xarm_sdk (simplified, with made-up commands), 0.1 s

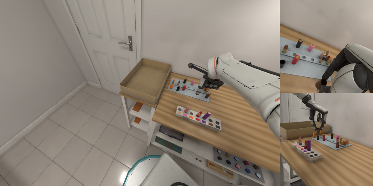R 589 245 144, 1 0 -100, 100 -1 1, 6, tips 22 46 176, 23 83 178, 9 64 89, -14 60 80, -31 60 72. Base. Camera -5 213 611, 46 47 -75, 72 -70 0
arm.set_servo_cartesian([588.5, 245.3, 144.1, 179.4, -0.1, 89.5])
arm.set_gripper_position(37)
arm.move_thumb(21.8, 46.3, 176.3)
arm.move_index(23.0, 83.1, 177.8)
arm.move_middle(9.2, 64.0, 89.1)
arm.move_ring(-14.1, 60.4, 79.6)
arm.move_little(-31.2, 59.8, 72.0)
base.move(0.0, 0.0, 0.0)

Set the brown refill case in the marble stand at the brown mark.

arm.set_servo_cartesian([567.3, 199.1, 149.3, 179.4, 0.0, 92.5])
arm.set_gripper_position(0)
arm.move_thumb(22.6, 57.9, 173.0)
arm.move_index(24.7, 71.1, 173.9)
arm.move_middle(9.2, 63.9, 89.0)
arm.move_ring(-14.7, 60.1, 80.2)
arm.move_little(-30.7, 59.8, 71.9)
base.move(0.0, -0.1, 0.0)
